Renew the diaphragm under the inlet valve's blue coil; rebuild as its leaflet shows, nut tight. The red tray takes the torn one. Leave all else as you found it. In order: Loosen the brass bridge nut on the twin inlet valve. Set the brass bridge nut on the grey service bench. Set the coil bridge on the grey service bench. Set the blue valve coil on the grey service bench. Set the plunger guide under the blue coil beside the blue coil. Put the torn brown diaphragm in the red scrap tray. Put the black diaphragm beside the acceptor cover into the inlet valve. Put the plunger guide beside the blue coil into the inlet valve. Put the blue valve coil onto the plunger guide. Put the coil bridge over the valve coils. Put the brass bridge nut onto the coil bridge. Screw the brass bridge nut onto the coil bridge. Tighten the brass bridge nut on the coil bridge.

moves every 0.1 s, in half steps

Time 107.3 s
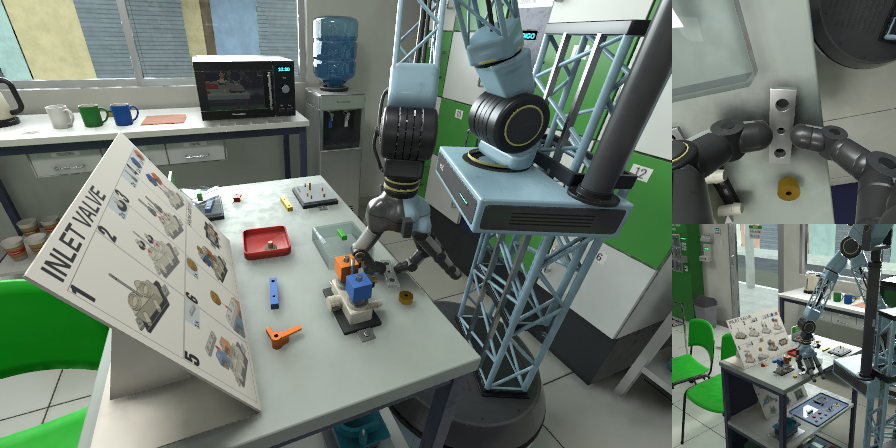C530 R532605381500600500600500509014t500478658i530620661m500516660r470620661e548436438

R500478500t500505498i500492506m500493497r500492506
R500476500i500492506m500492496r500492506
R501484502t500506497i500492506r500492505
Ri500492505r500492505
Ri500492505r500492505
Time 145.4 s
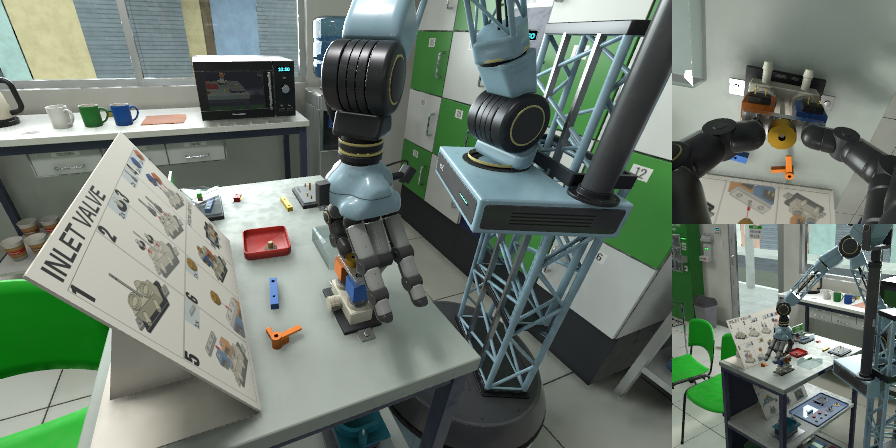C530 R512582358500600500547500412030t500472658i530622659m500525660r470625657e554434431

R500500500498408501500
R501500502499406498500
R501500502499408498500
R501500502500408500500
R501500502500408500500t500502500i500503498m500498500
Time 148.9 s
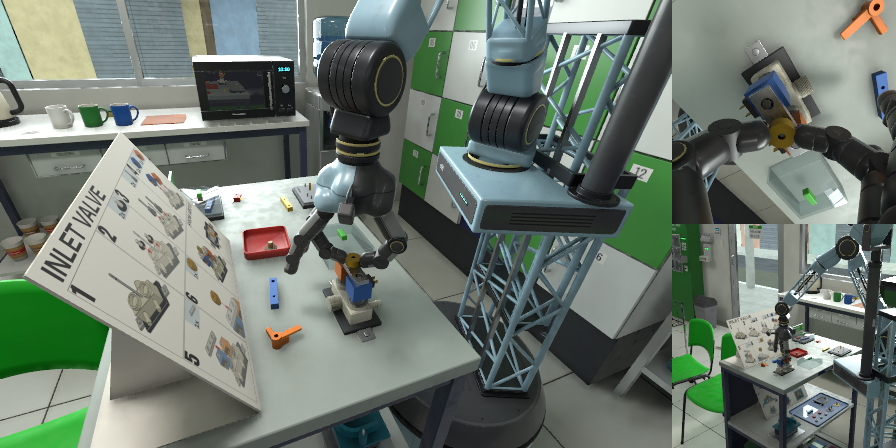C530 R511582358500600500405500533019t500476658i530594677m500518660r470595676e568432418

R501498502501590502500
R501498502501588502500
R501500502500588500500
R501498502500590500500
R501498502500590500500
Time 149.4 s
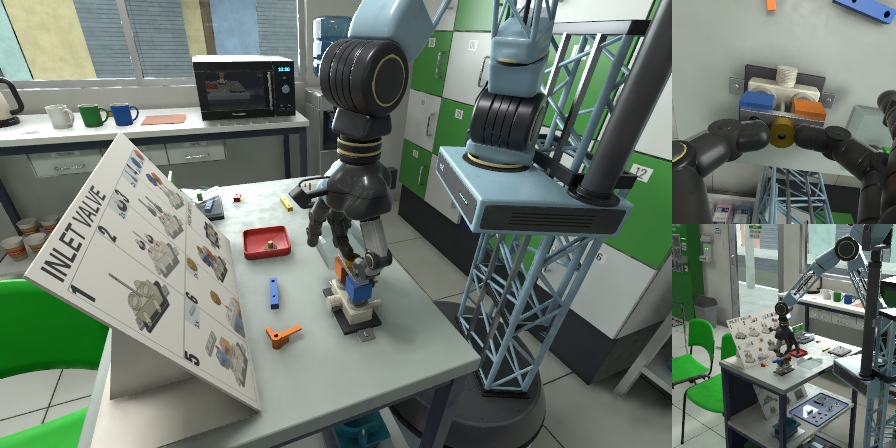C530 R511582359500600500463500593019t500476658i530594677m500518660r470595676e573432413

R501500502500588500500
R501498502500588500500
R501498502500590500500
R501500502500590500500t500504498m500495498
R501498502501590502500t500501500m500499500
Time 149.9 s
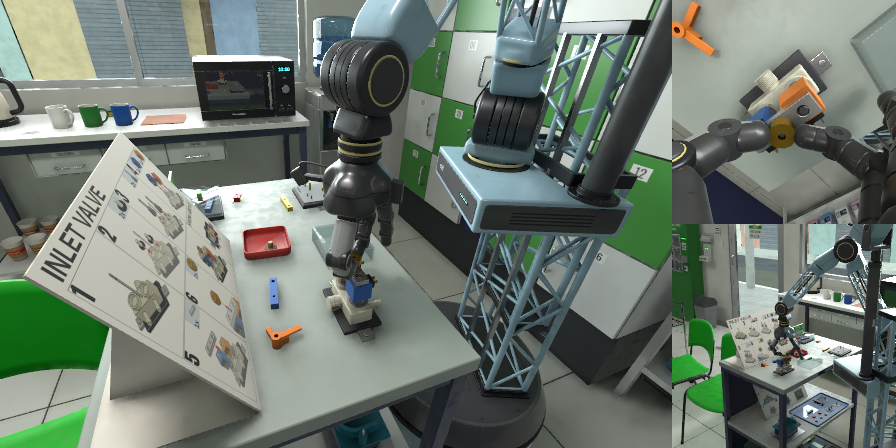C530 R512582359500600500546500589019t500476658i530594677m500518660r470595676e577432408

R501498502503580501500t500499500m500501500
R501500502500520500500
R499500503500450500500t500499499m500501499
R499498503500416500500m500501500
R500500500499408498500t500496499m500504500
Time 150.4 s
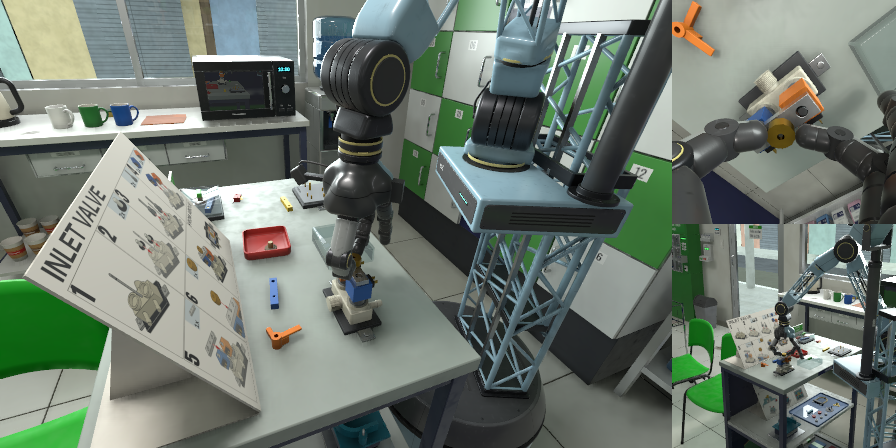C530 R512582359500600500529500596024t500473658i530594677m500520660r470595676e578432408

R500500500499408498500t500496499i500513494m500505500r500512494
R498500501500410500500i500517491m500505500r500517491
R498500501500412500500t500499500i500521487r500517490
R499500498499412498500t500502500i500518487r500514490
R497498499499410498500i500514490r500511492
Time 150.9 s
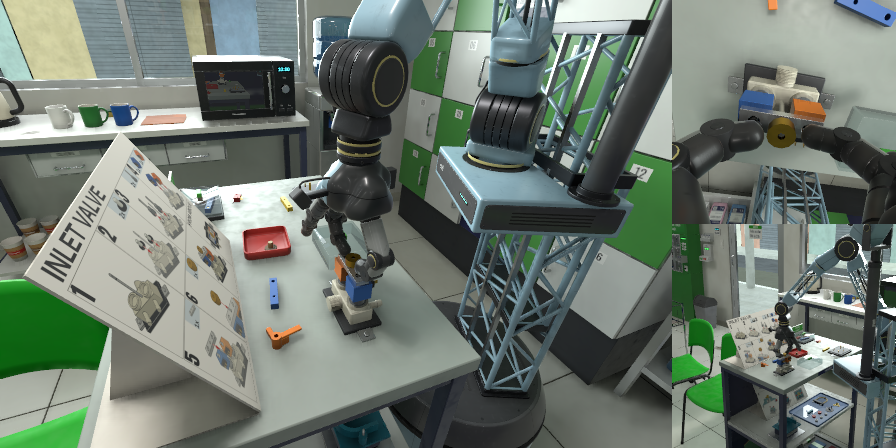C530 R511582359500600501446500584032t500471657i530618663m500526660r470615665e573432413

R499498498497410499500i500509493r500511491
R500500500497412499500
R500500500500412500500
R499500498500412500500i500501499r500502498
R499500498500412500500
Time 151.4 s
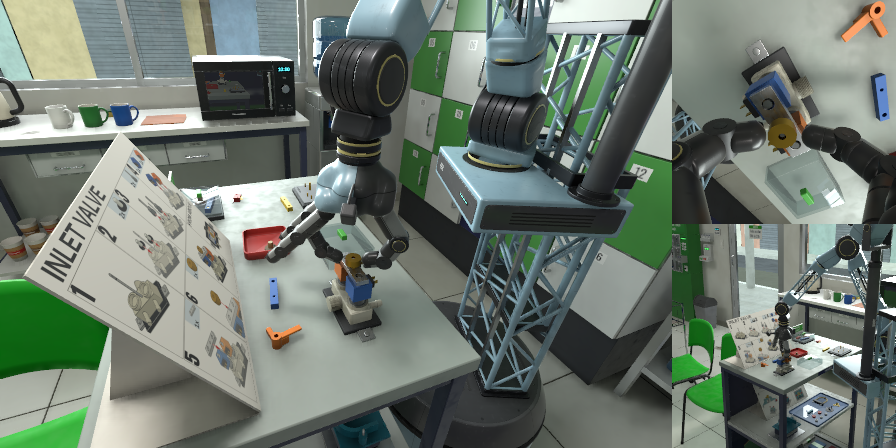C530 R511582358500600500401500514030t500472657i530624658m500526660r470624657e568432418

R500500500499410498500
R502500499499410498500
R500500500500412500500i500502498
R500500500500412500500
R502500499499412498500
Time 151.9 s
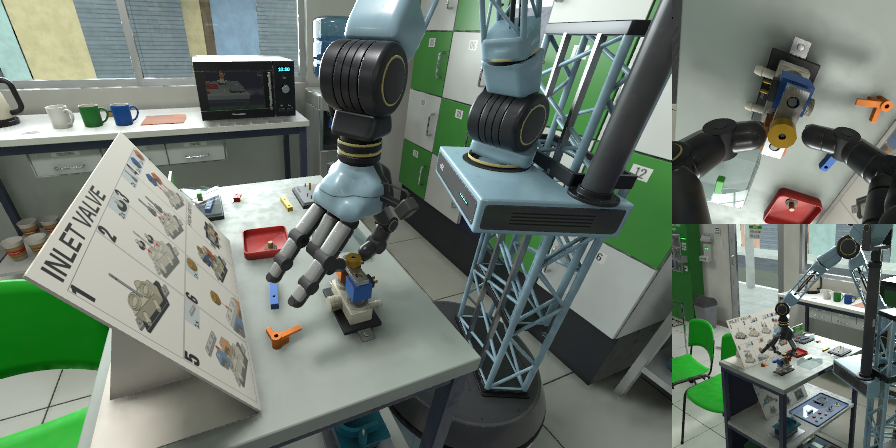C530 R511582358499600500420500440030t500472657i530623659m500526660r470624657e563432422

R502500499499412498500
R502498499500412500500
R502498499500412500500i500503497
R501500502499410498500
R501500502499410498500
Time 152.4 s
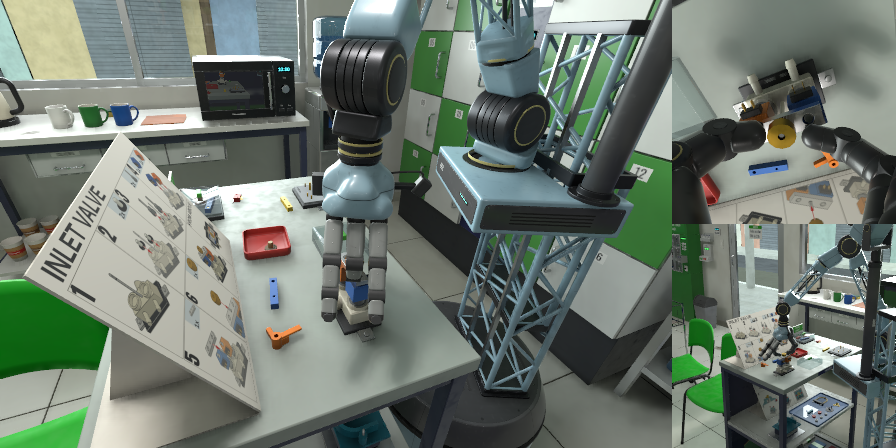C530 R511582358500600500502500400030t500472657i530623659m500526660r470624657e558433427

R501500502500412500500
R503500501500412500500
R500500500500408500500
R498500501499406498500
R501500502499408498500
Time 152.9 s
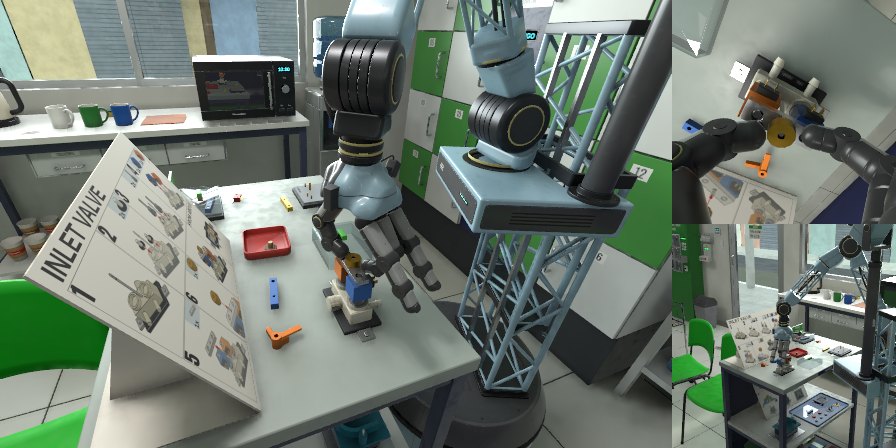C530 R512582358500600500578500438030t500472657i530622659m500526660r470624657e551435433

R501500502500408500500
R501500502498408501500
R501500502497408499500t500501500i500502498m500498500
R501500502499408498500t500505500m500495500
R501500502500410500500
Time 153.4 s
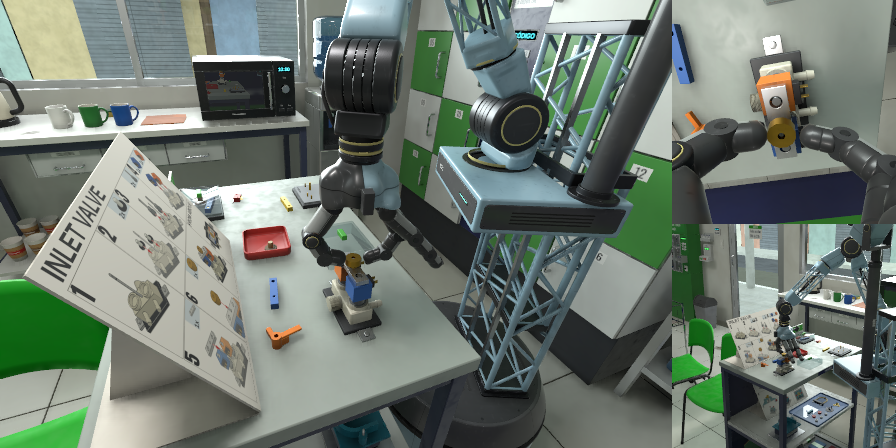C530 R512582358500600500598500522026t500474658i530622660m500523660r470624657e543439441

R500500500500440500500m500495500
R500500500500476500500t500498500m500495500e497504504
Rt500500499m500498499
Rt500502498i500500499m500496497r500495504
R501500502500504500500t500505498i500496504m500495497r500493506
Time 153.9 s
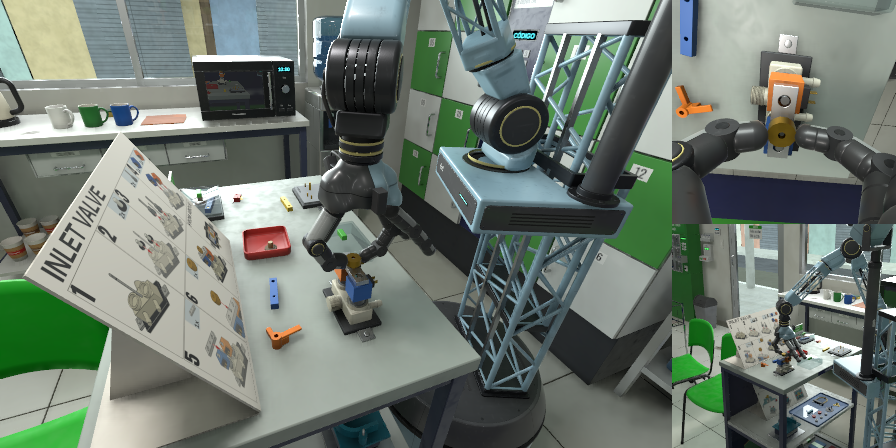C530 R512582358500600500592500540022t500474657i530619662m500520659r470622659e540440443

R501500502500534500500t500506497i500493506m500493496r500492506
R500500500500572500500i500493505m500493497r500492506
R502500499500592500500t500506498i500493505m500491496r500492506
R502498499500596500500t500507497i500493505m500490495r500492505
R500498500500596500500t500509496i500493505m500487493r500492505
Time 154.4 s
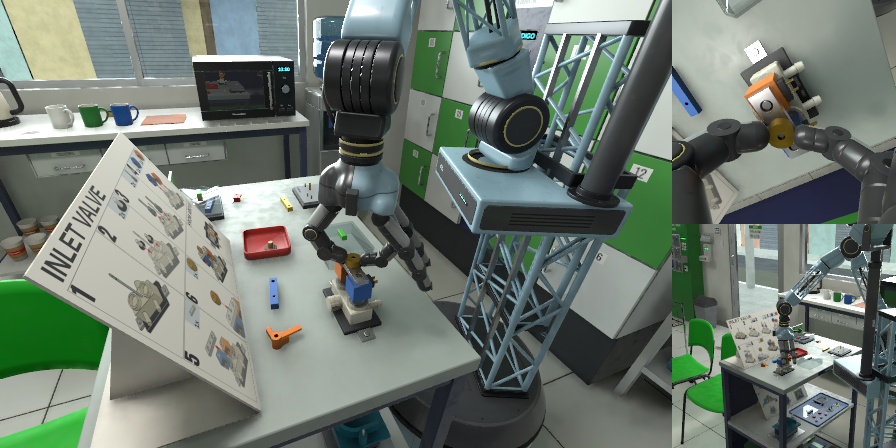C530 R512582358500600500595500469019t500476657i530610669m500518659r470610668e547437438

R499500498500596500500t500510495m500486492r500492505
R500498500502594499500t500512494i500498501m500483490r500492505
R500498500502592499500i500501499r500492505
R500498500501590502500t500514494m500480490r500491504
R500498500501590502500i500499501r500493503
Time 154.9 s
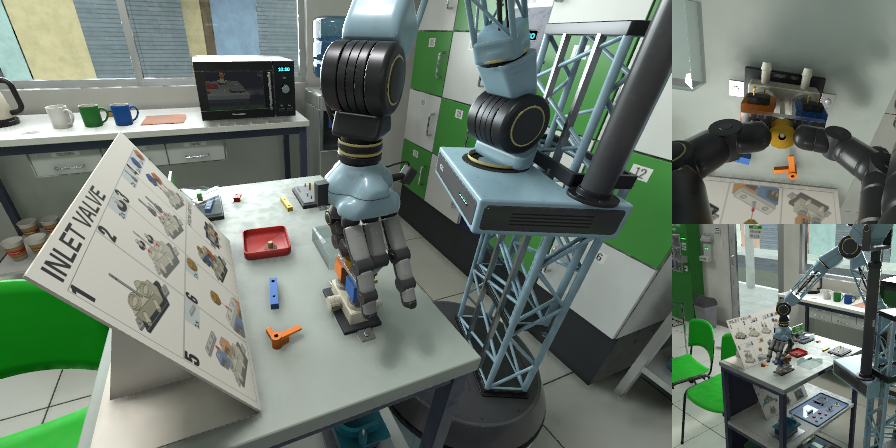C530 R512582358500600500535500406018t500477657i530607670m500518659r470598675e555434431

R500498500500590500500i500496502r500495502
R498500501500590500500i500497502
R498500501501590502500i500500499
R498500501501590502500i500499500m500479489
R498500501500590500500
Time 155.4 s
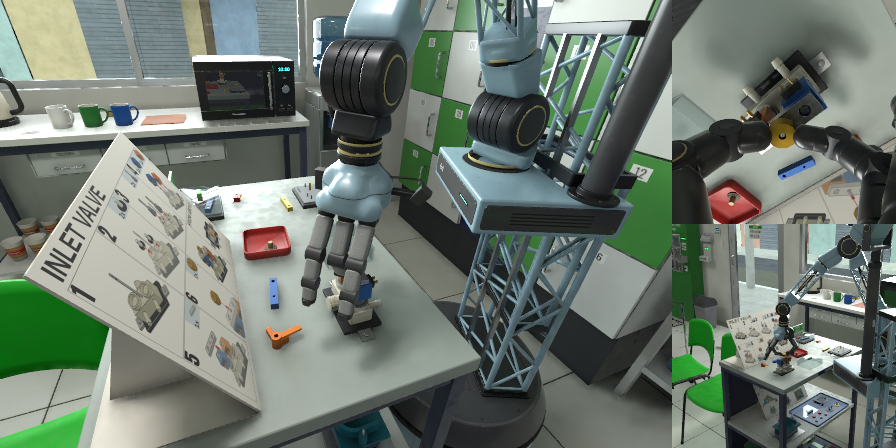C530 R511582358500600500451500413018t500477657i530604672m500518659r470595676e561433425

R498500501500590500500i500495503
R498500501502590499500i500494503
R498500501502590499500
R499500503501590502500
R499500503501590502500i500497501
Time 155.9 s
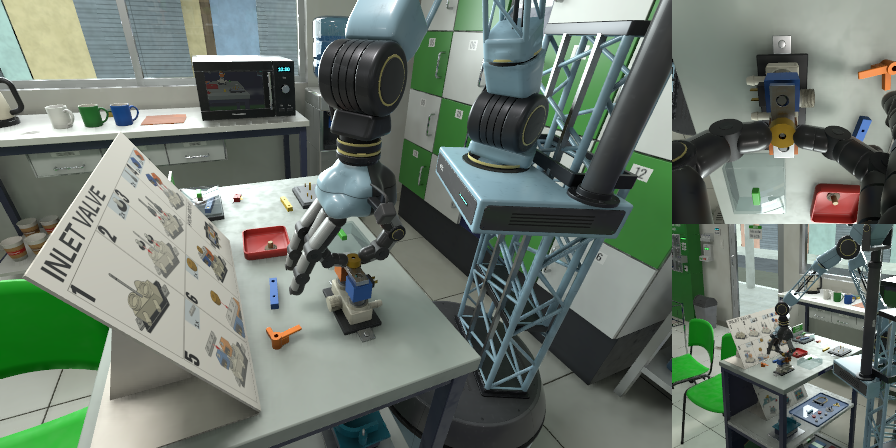C530 R511582358500600500402500481018t500477657i530597675m500518659r470595676e566432420

R499500503500592500500
R499500503500592500500
R499500503500590500500
R499500503500588500500
R499500503500580500500
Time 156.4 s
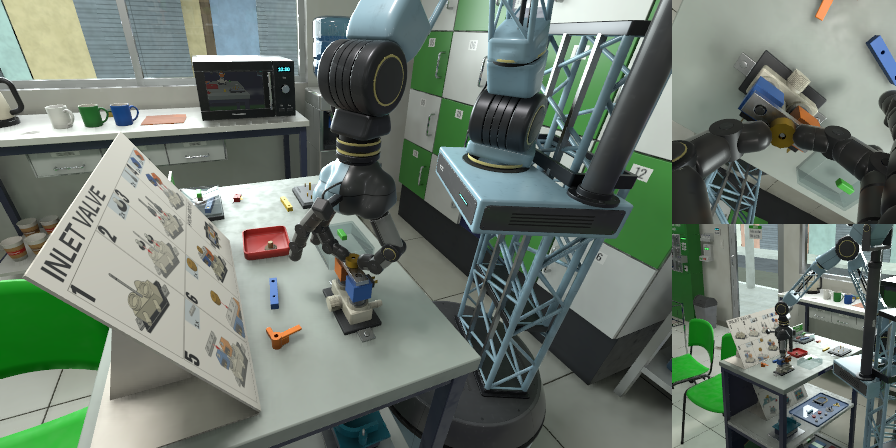C530 R511582358500600500417500556017t500477657i530595676m500518659r470595676e570432416

R501500502501570502500
R501500502501564502500
R501500502500562500500
R501500502500564500500
R501500502500564500500
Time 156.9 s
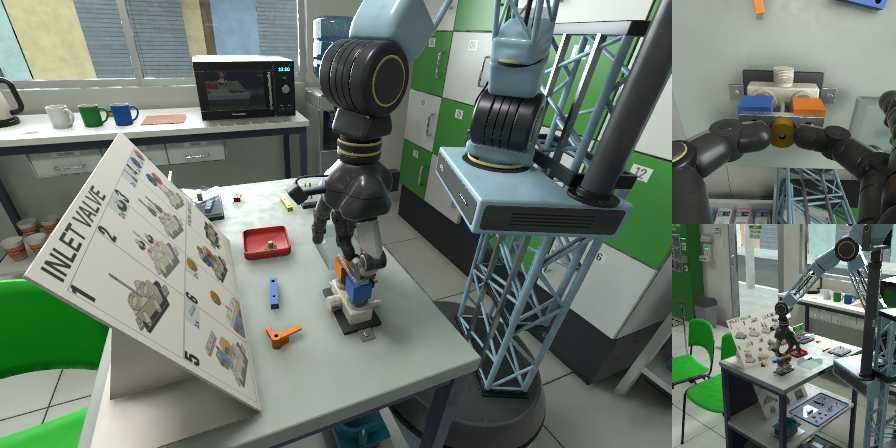C530 R511582359500600500473500596017t500477657i530595676m500518659r470595676e574432412

R501500502500562500500
R501500502500564500500
R501500502500564500500t500511495i500498501m500483491r500499501
R501500502500564500500t500509496m500486493r500498501
R501500502502564499500r500499501
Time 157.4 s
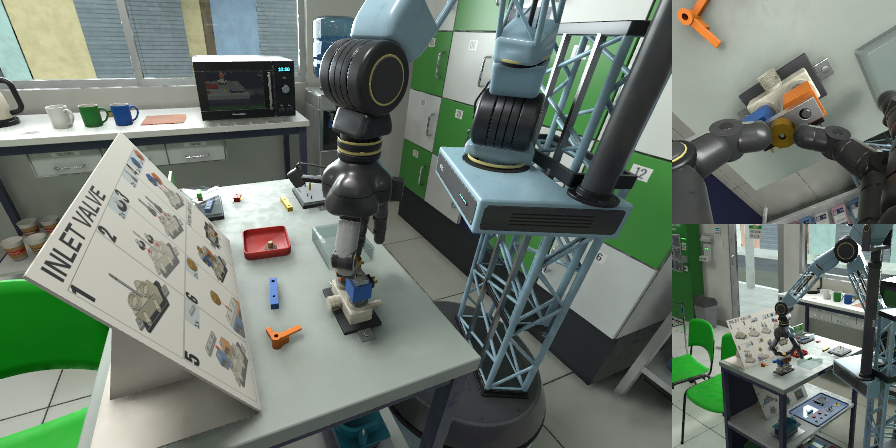C530 R511582359500600500532500595018t500477657i530594677m500518660r470594677e577432409

R503500501502564499500t500511495m500483491
R503502501500564500500t500512494i500500499m500481489
R503502501500562500500t500513493m500478487
R501502502500540500500
Ri500501500
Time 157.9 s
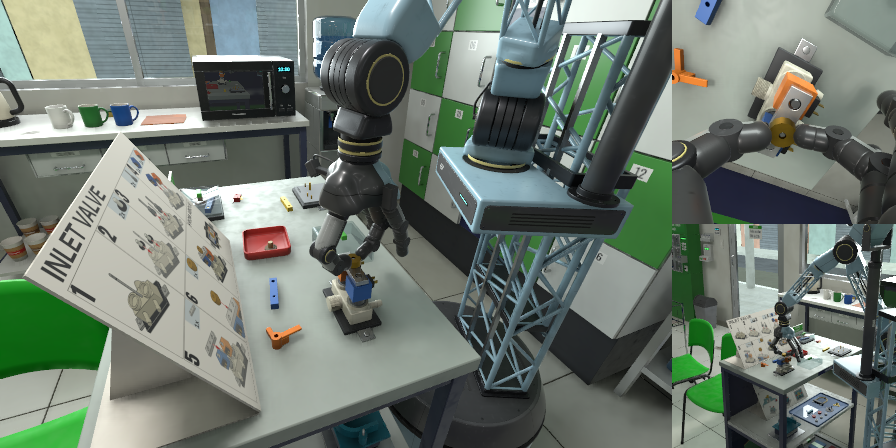C530 R512582358500600500572500569018t500477657i530594676m500518660r470594677e580433406

R500500500500496500500r500501499
hold
hold
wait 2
R500500500500502500500t500509496m500484492
Rt500503499m500495498e505502493
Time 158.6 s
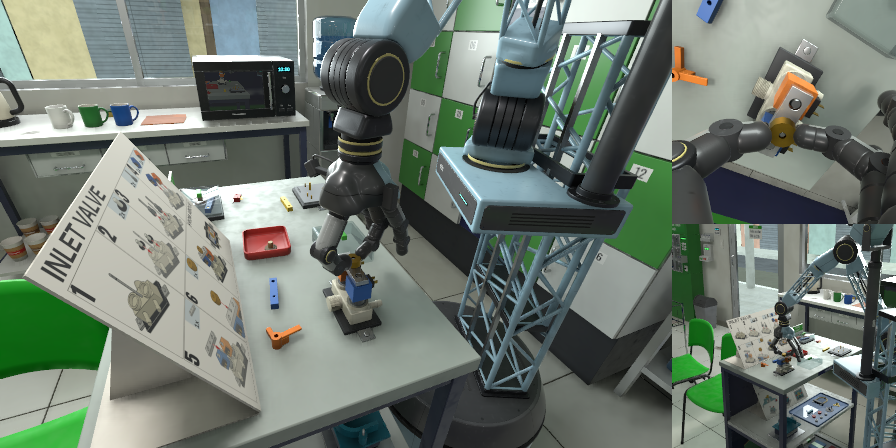C530 R512582358500600500571500571018t500477657i530594676m500518660r470595676e580433406

Rt500499500m500500501
Rm500501500
Rt500499500
Rt500499500m500500499
Rt500496499m500503499
Rt500492500i500511494m500508499r500511495
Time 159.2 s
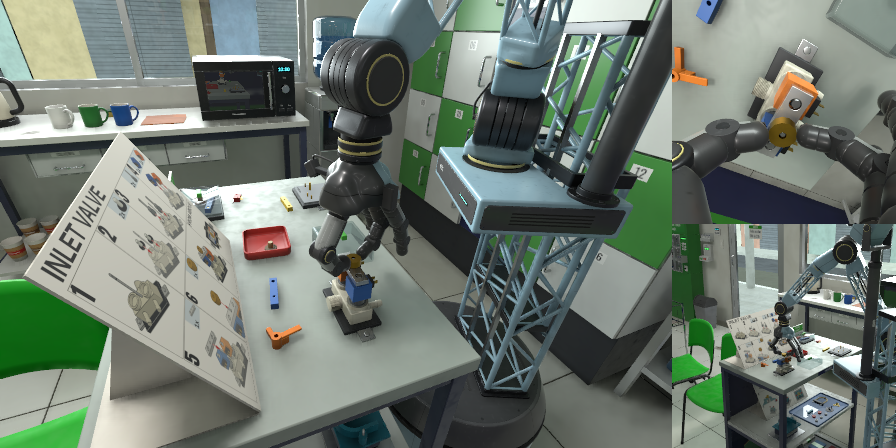C530 R512582358500600500571500571023t500475657i530594676m500521660r470595676e581433405

R501496502500496500500t500488501i500517491m500512499r500520489
R500490500500488500500t500493501i500517491m500508500r500520488e509498500
R500482500500478500500t500498501i500516490r500516489
R500478500500470500500t500497501i500514489m500504501r500512491
R499476503500466500500t500494506i500511491m500507506r500509493
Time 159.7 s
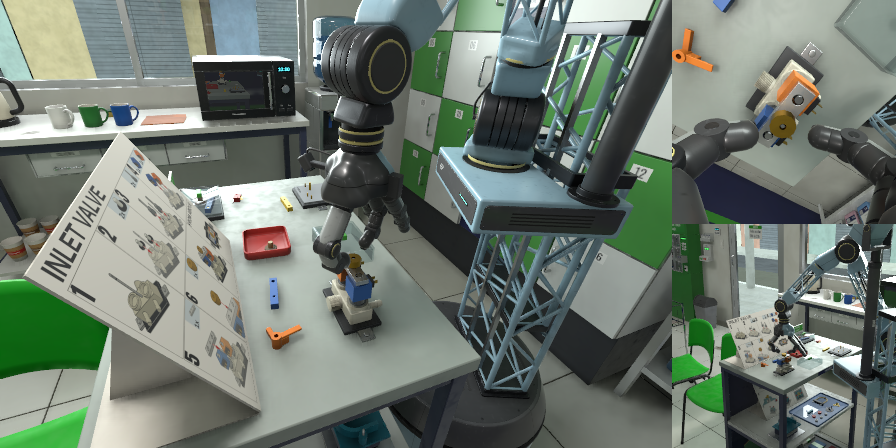C530 R512578359500600500556500583044t500465658i530619662m500532660r470621660e582432407

R499474503500464500500t500492509i500507494m500509509
R503472501500464500500i500504497r500502498
R504470503500464500500
R505470504500464500500
R505470506500464500500r500501499
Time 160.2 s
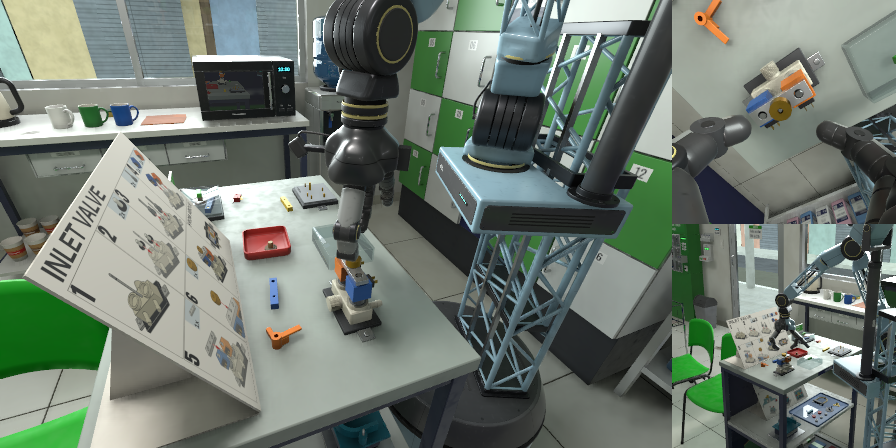C530 R512570359500600500524500597060t500457668i530625657m500541669r470624657e584429414

R509470509495468507500
R512470510490470516500t500500499
R516468514490472521500
R517468516490472521500
R518466518489472519500
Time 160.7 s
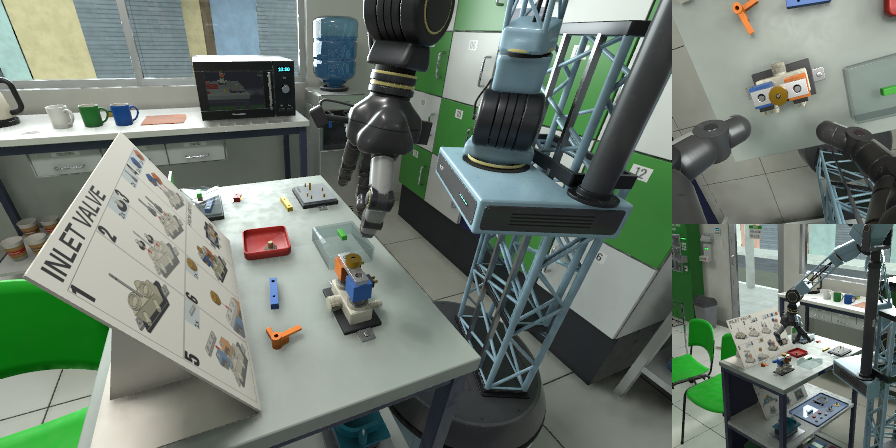C530 R516562362485598490495510599060t500457667i530625657m500540669r470625657e592424430

R519464520489472519500
R519466520490472521500
R519468520490472521500
R518468518489474519500
R515470517490476516500
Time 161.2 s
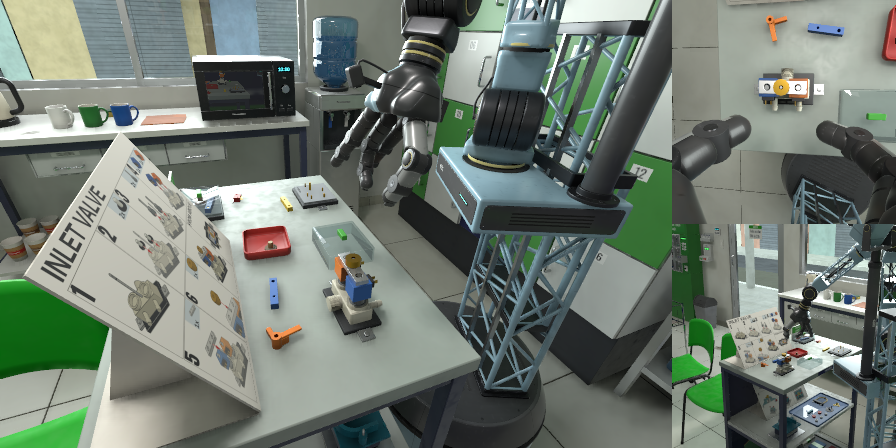C530 R521552367472593475467515593060t500458667i530625657m500540669r470625657e603421451

R513478512493482513500
R509486509495488507500
R504494503497494504500
R501500502
hold
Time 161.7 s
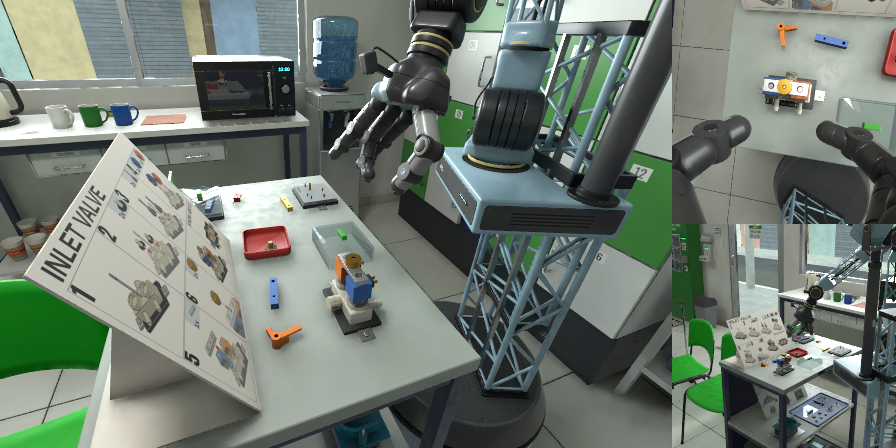C530 R522550368469590469458516589060t500458667i530625657m500540669r470625657e606421459

hold
hold
hold
hold
hold
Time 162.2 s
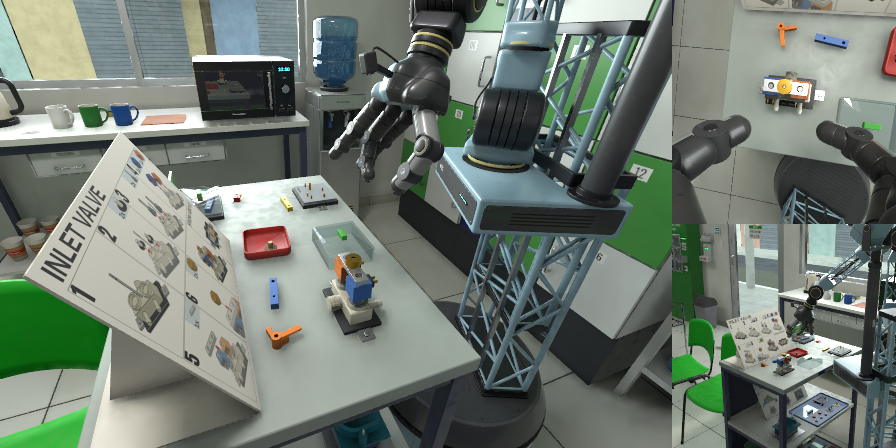C530 R522550368469590470459516590060t500458667i530625657m500540669r470625657e606421459

hold
hold
hold
hold
hold
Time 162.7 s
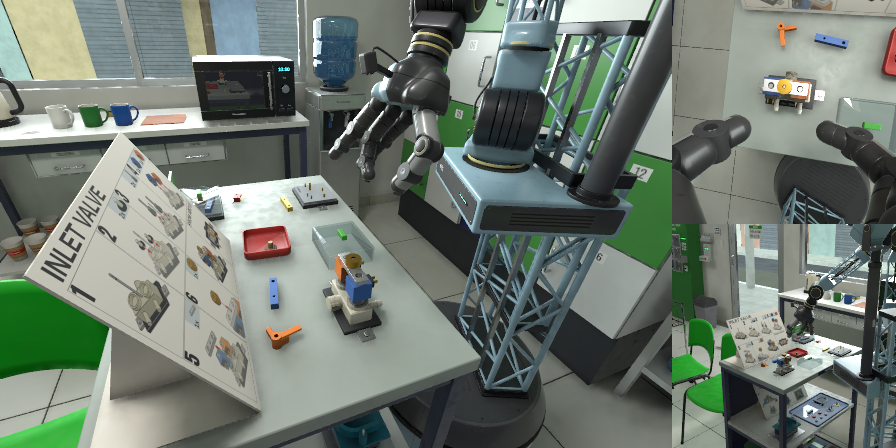C530 R522550368469590470459516590060t500458667i530625657m500540669r470625657e606421459

done
